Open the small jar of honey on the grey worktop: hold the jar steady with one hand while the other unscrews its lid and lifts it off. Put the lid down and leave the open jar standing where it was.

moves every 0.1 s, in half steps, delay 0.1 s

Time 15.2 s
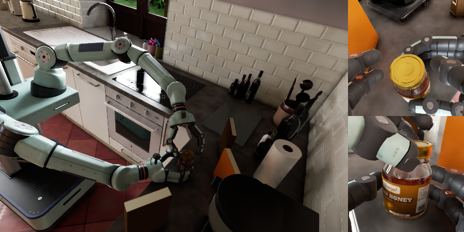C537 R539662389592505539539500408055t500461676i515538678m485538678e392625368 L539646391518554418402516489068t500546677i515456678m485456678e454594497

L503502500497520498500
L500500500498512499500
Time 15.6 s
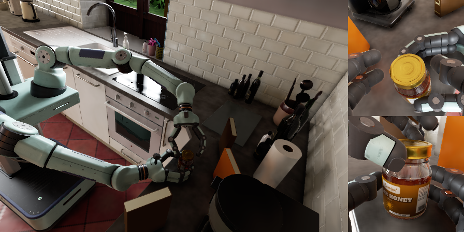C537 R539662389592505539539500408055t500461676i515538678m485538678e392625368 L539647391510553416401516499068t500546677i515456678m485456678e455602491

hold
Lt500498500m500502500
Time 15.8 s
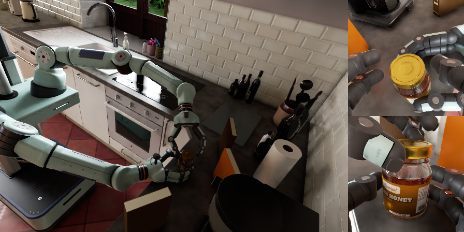C537 R539662389592505539539500408055t500461676i515538678m485538678e392625368 L539647391510553416401516499068t500546677i515456678m485456678e455602491

Lt500490500m500513500
hold
Lm500513500
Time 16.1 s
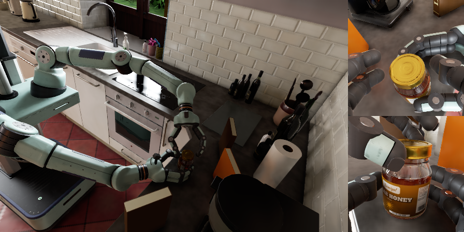C537 R539662389592505539539500408055t500461676i515538678m485538678e392625368 L539647391510553416401516499060t500541677i515456678m485462678e455602491

Lm500510500
Lt500496500m500513500
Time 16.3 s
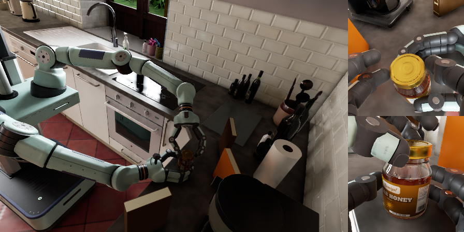C537 R539662389592505539539500408055t500461676i515538678m485538678e392625368 L539647391510553416401517499054t500538677i515456678m485468679e455602491

Lt500494500m500514499
Lt500492499m500516497
Lt500490498m500519495
Lt500488497m500520494
Lt500487496
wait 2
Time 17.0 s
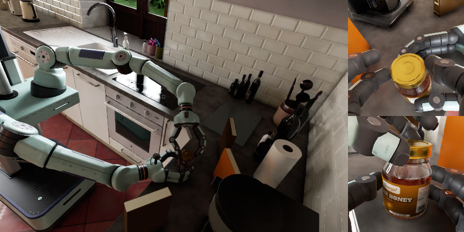C537 R539662389592505539539500408055t500461676i515538678m485538678e392625368 L539647391510553416401517499053t500537677i515456678m485468680e455601491

L498500499500494500500t500498500m500509497
L498500499500488500500t500497500m500512496
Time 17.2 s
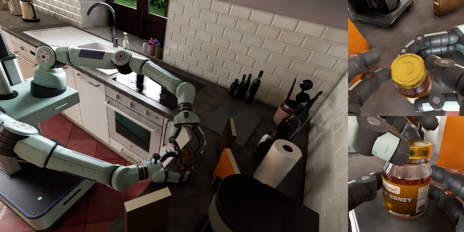C537 R539662389592505539539500408055t500461676i515538678m485538678e392625368 L539647391511553416401517497053t500538677i515456678m485468680e455600493

L496500499499480502500t500495500m500514495
L496500499499472502500t500493500m500518495
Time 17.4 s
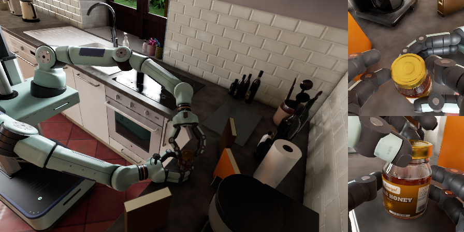C537 R539662389592505539539500408055t500461676i515538678m485538678e392625368 L539647391519553417402517488054t500539677i515456678m485469679e455596497

L494500498500466500500t500490499m500520494
L492500497500464500500t500488498
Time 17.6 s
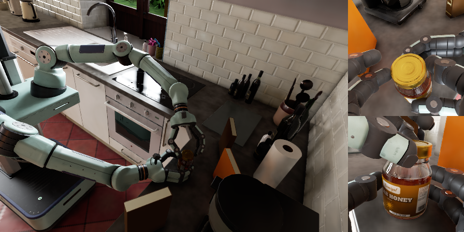C537 R539662389592505539539500408055t500461676i515538678m485538678e392625368 L539647391527553420404517479053t500538678i515456678m485469679e454590501

L492500497500462500500
L492500497502462501500
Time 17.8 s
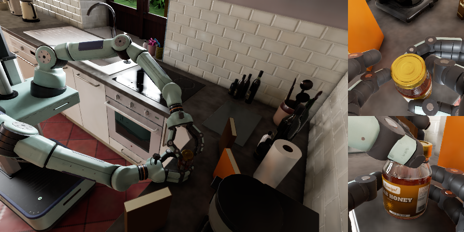C537 R539662389592505539539500408055t500461676i515538678m485538678e392625368 L539647391540553425409517463053t500538678i515456678m485469679e452583502

L492500497502462501500t500498499m500506499
L494502495500462500500t500496498m500510498
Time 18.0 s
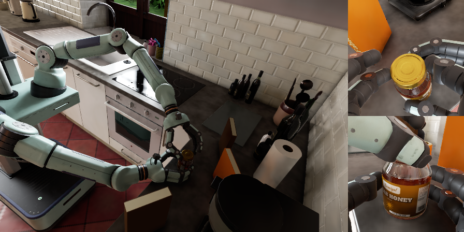C537 R538662389592505539539500408055t500461676i515538678m485538678e392625368 L539647390550553431415517451054t500538677i515456678m485467679e448575498

L495502496500462500500t500495497m500515497
L495500496502462501500t500493497m500518496
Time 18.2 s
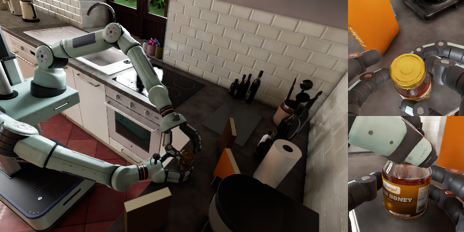C537 R538662389592505539539500408055t500461676i515538678m485538678e392625368 L539647390559553439422517440053t500538676i515456678m485468679e444569490

L495500496502462501500t500492497m500519495e444452400
L496500495500462500500t500491498m500520494
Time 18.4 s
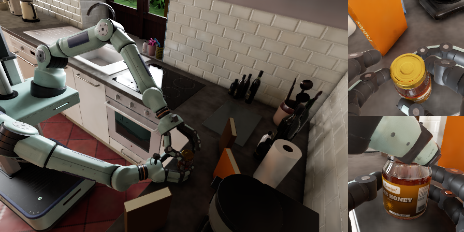C537 R538662389592505539539500408055t500461676i515538678m485538678e392625368 L538647390564553444428517433053t500537676i515456678m485468679e439564481

L497502498500462500500
L495502496502466501500
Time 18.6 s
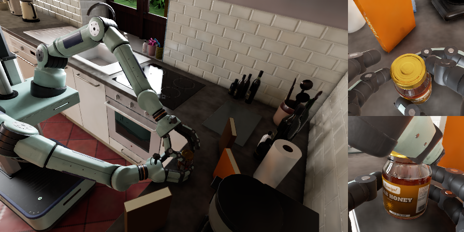C537 R538662389592505539539500408055t500461676i515538678m485538678e392625368 L539647390571553453437516424053t500538676i515456678m485469679e433561471

L495500496502468501500
L497502498500474500500t500497501m500506499e439506407
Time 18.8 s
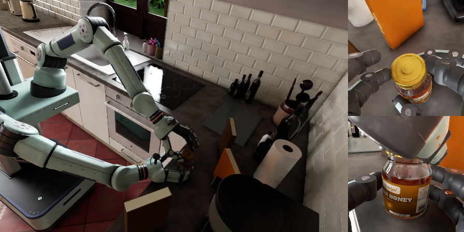C537 R538662390592505539539500408055t500461676i515538678m485538678e392625368 L538647390576553463448516416053t500538676i515456678m485469679e426561460

L498500496500478500500t500495502m500510498e449512426
L499506502502480501500t500493502m500514497
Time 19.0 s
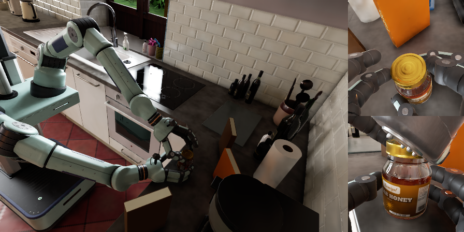C537 R539662390592505539539500408055t500461676i515538678m485538678e392625368 L539647391579553469454516413054t500539678i515456678m485469679e421562453

L497506500502482501500t500489501m500518496
L499496492500484497500t500487499m500519495e447532427
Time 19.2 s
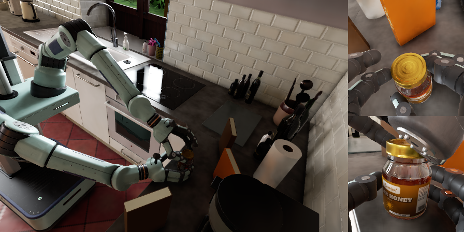C537 R539662390592505539539500408055t500461676i515538678m485538678e393626368 L538647391580554472458516411054t500539679i515456678m485470679e415564445

L501492488498486496500t500484496m500520494e475520462
L501496496500486497500e499508492
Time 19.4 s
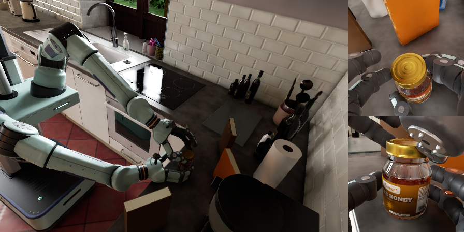C537 R539662389592505539539500408055t500461676i515538678m485538678e393625368 L539646390582553476463516409053t500538679i515456678m485469679e412566441

L498498499502486501500e508502506
L498498499502486501500e510502507
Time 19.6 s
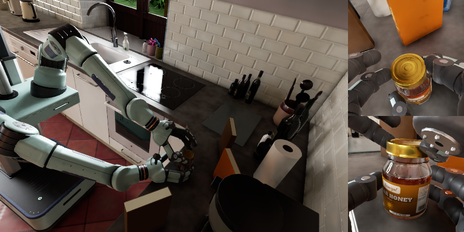C537 R539662389592505539539500408055t500461676i515538678m485538678e393625368 L538646390583553481468516407053t500537678i515456678m485469679e413567441

L500498497500488500500t500497497m500508498
L500498497498484499500t500497495m500512496
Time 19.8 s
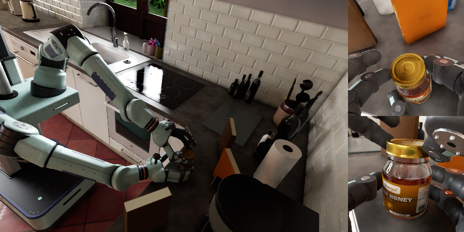C537 R539662389592505539539500408055t500461676i515538678m485538678e393625368 L539646390584553486473516405054t500539677i515456678m485469679e414567441

L498498496500474500500t500496494m500516495e517522500
L497498493500464500500t500491494m500518494
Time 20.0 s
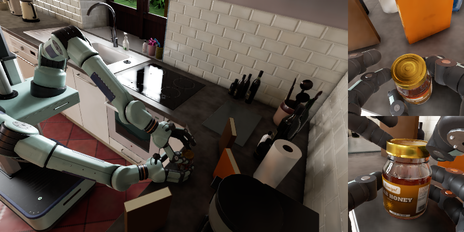C537 R539662389592505539539500408055t500461676i515538678m485538678e392625368 L539647390585553495484517403055t500540674i515456678m485470679e416569441

L497496493498462499500t500488497m500519494
L497496493498464499500t500485499m500519494
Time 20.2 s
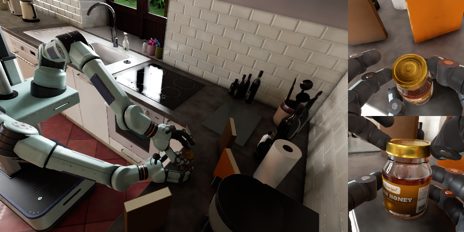C537 R539662389592505539539500408055t500461676i515538678m485538678e392625367 L539647390585553504494517402054t500540674i515456678m485470678e417574440

L497496493500466500500
L497498493500470500500
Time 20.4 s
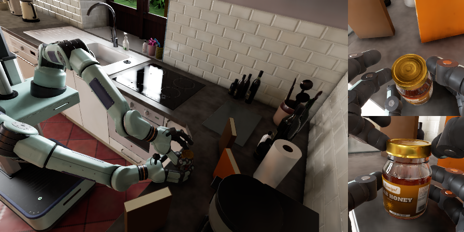C537 R539662389592505539539500408055t500461676i515538678m485538678e392625368 L538646390583553517509517402053t500539676i515456678m485470678e419582437

L499498494498476499500m500506499
L498498496498484499500m500509499
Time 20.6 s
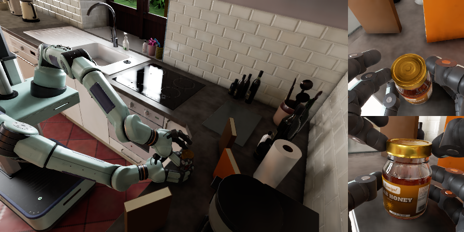C537 R539662389592505539539500408055t500461676i515538678m485538678e392625368 L538646389581553523517516403053t500537676i515456678m485467679e421589436

Lm500514497
Lm500519495
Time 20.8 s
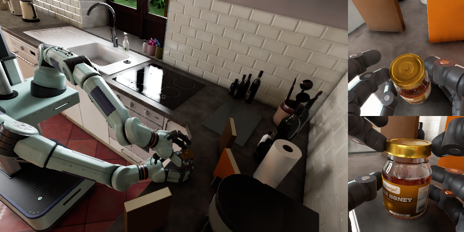C537 R539662390592505539539500408055t500461676i515538678m485538678e392625368 L538646389581553525518516403052t500536676i515456678m485466680e421593435

hold
hold
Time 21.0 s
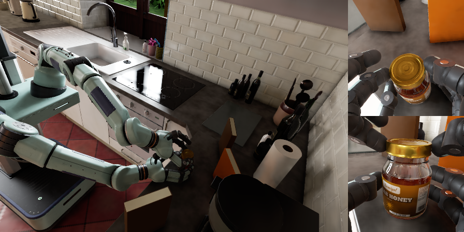C537 R539662390592505539539500408055t500461676i515538678m485538678e392625368 L538646389581553525519517403052t500536676i515456678m485467680e421593435

L498498499500498500500t500493498m500513497
L500498500500496500500t500498500m500503500e508516503
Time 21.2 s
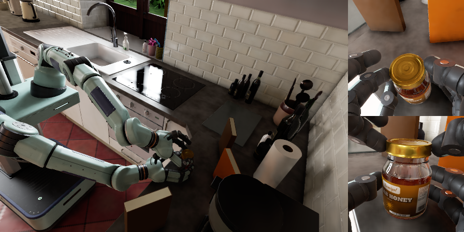C537 R539662390592505539539500408055t500461676i515538678m485538678e392625368 L538646389581553525519517403053t500536676i515456678m485467680e421594435

Lt500501500m500499500e508510506
Li500499500
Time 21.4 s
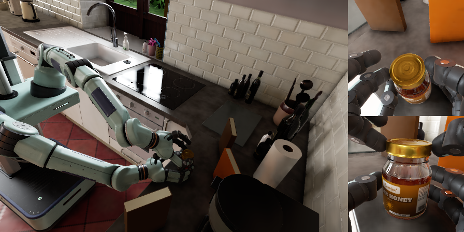C537 R539662389592505539539500408055t500461676i515538678m485538678e392625368 L538646389580553526520517403054t500538676i515456678m485466680e422595435

Li500498500m500499500
L499500502500504500500t500500499m500499500
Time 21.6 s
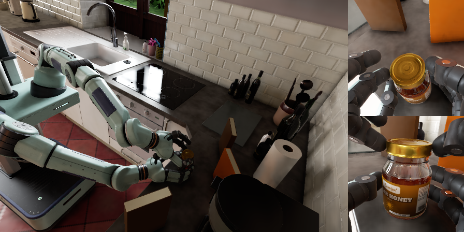C537 R539662389592505539539500408055t500461676i515538678m485538678e392625368 L538646389581553526520517403056t500539676i515456678m485465680e423595436

L499498502501508498500t500503500i500495500m500496500
L499498502498514499500t500507500i500493500m500492499
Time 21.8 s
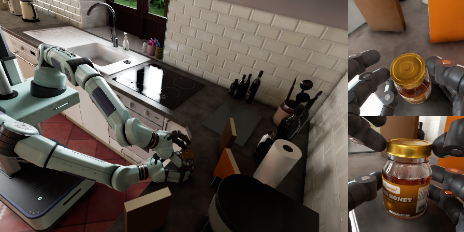C537 R539662389592505539539500408055t500461676i515538678m485538678e393625368 L538646389582553523516517403060t500540676i515453678m485463680e422591436

L499498502500522500500t500508500i500495500m500491498
Rt500529492i500476493 L500498503500528500500t500505500i500498500m500493498
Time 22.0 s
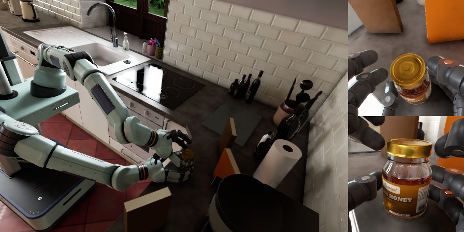C537 R539662389592505539539500408055t500461676i515538678m485538678e393625368 L538646389584552515507517402070t500546676i515450678m485458679e421584438

L499500504500532500500t500501501i500501500
L499500504499536502500
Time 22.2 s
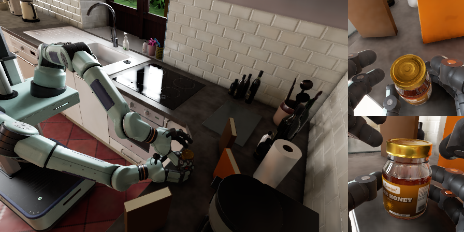C537 R539662389592505539539500408055t500461676i515538678m485538678e393625368 L539646389585552508499517401071t500546676i515450678m485456678e419576440

L499498504499538502500i500503500
L501498506500536500500i500503500
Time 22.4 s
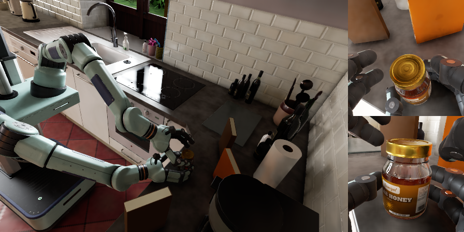C537 R539662389592505539539500408055t500461676i515538678m485538678e393625368 L539646390585553496485517403071t500546677i515451678m485455678e419570444

L499498504500532500500i500503500
L499498502499528502500i500503500e499472522
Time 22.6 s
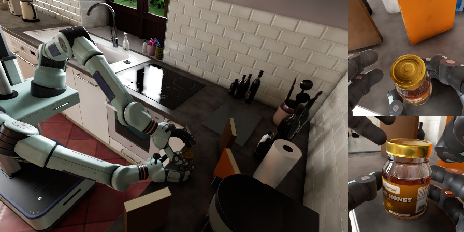C537 R539662389592505539539500408055t500461676i515538678m485538678e393625368 L538646390584552483471517406069t500546677i515453678m485455678e418566446

L500500503499526502500i500503500
L501502506500522500500
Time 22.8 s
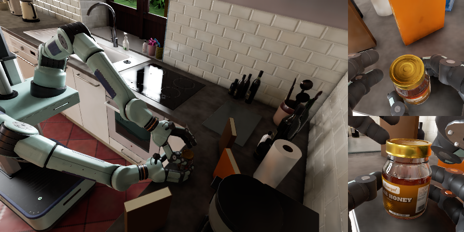C537 R539662389592505539539500408055t500461676i515538678m485538678e393625368 L539646390582553477464517408069t500546677i515454678m485455678e418564448

L498502503500520500500
L500500503499520502500
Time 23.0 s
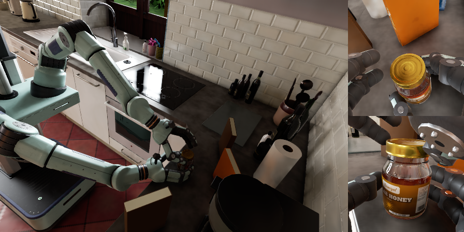C537 R539662389592505539539500408055t500460676i515538678m485538678e393625368 L538646390580553472457517411068t500546677i515455678m485455678e419562451

L503498502500520500500
L503498502500524500500
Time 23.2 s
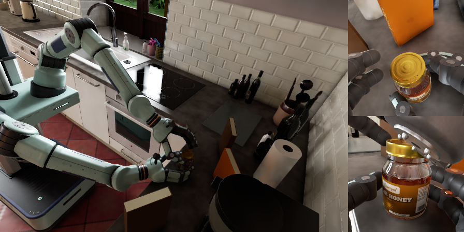C537 R539662389592505539539500408055t500461676i515538678m485538678e392625368 L538647390578553466451517414068t500546677i515455678m485455678e424561457

L502498501500530500500
L502498504500534500500
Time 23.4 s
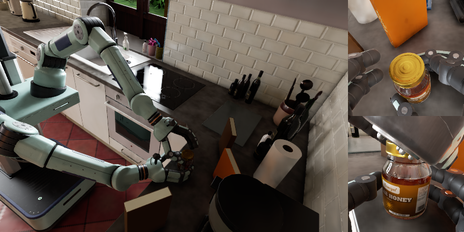C537 R539662389592505539539500408055t500460676i515538678m485538678e392625368 L538647390572553456440517422068t500546677i515455678m485455678e430561466

L503496502500536500500
L504494501497538500500
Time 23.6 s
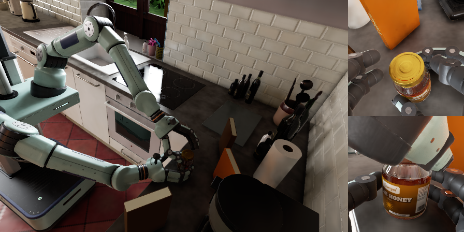C537 R539662389592505539539500408055t500460676i515538678m485538678e392625368 L538646390566554447431517430068t500546677i515455678m485455678e436562476

L505496504497540500500
L505496506498540499500
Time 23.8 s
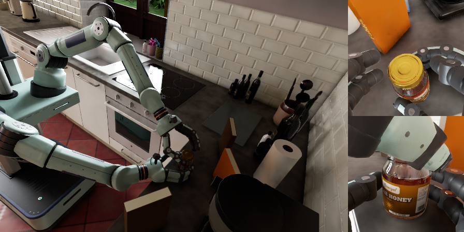C537 R539662389592505539539500408055t500460676i515538678m485538678e392625368 L538646390560554441423517438068t500546677i515455678m485455678e441566486

L505496504498540499500
L506498502497538500500
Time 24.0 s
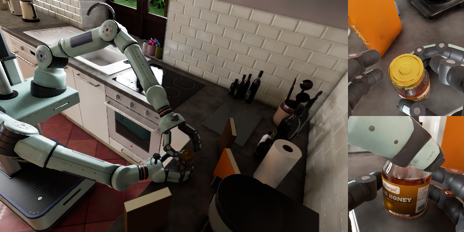C537 R539662389592505539539500408055t500460676i515538678m485538678e393625368 L538646390551553433416517449068t500546677i515455678m485455678e446571494

L506500505499538502500
L505498504500540500500
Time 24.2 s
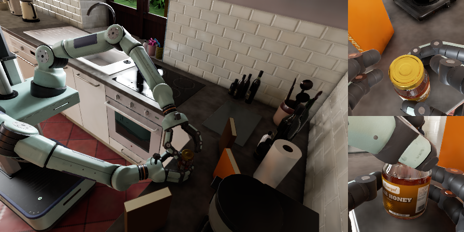C537 R539662389592505539539500408055t500460676i515538678m485538678e392625368 L539646391539554425408517465068t500546677i515455678m485455678e449577498

L506498502498540499500
L506500502497536500500
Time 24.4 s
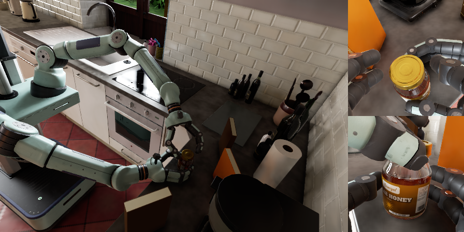C537 R539662389592505539539500408055t500460676i515538678m485538678e393625368 L539646390530554421405517475068t500546677i515455678m485455678e452584499

L504500501497534500500
L501498498498530499500
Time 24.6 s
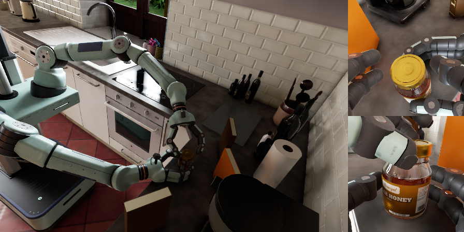C537 R539662389592505539539500408055t500460676i515538678m485538678e393625368 L539646391520553418402517487068t500546677i515455678m485455678e453590497

L501500498500522500500
L500500500499516502500
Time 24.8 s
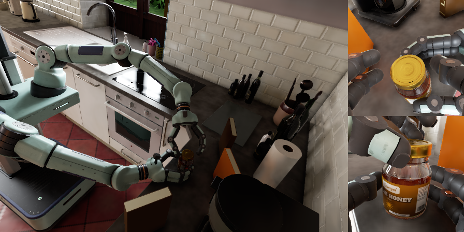C537 R539662389592505539539500408055t500460676i515538678m485538678e393625368 L539646391512553416401517497068t500546677i515455678m485455678e454596493

hold
hold
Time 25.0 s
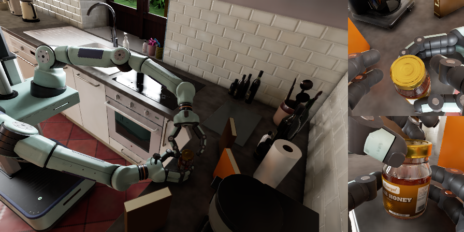C537 R539662389592505539539500408055t500460676i515538678m485538678e393625368 L539646391510553416401516499068t500546677i515455678m485455678e454599490

hold
hold
Lt500490500m500514500
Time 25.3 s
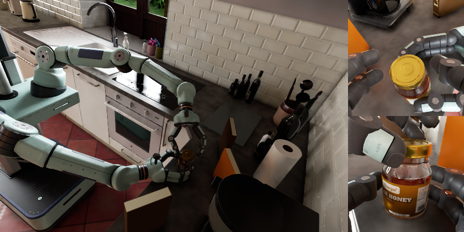C537 R539662389592505539539500408055t500460676i515538678m485538678e393625368 L539646391510553416401516499068t500546677i515455678m485455678e454599490

hold
Lm500514500
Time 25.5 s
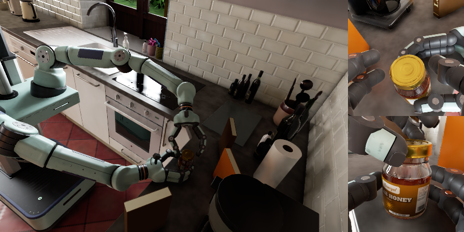C537 R539662389592505539539500408055t500460676i515538678m485538678e393625368 L539646391510553416401516499055t500538677i515455678m485465678e454599490

Lm500510500
Lt500497499m500514499
Lt500496499m500515498
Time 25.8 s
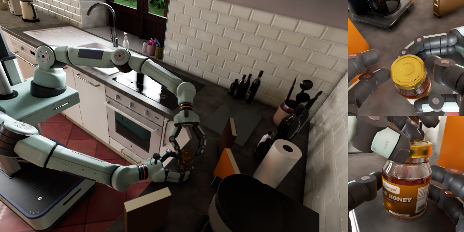C537 R539662389592505539539500408055t500460676i515538678m485538678e392625368 L539646391510553416401517499054t500538677i515455678m485468680e454599490

Lt500494499m500514498
Lt500492498
Lt500490498
Lt500488497
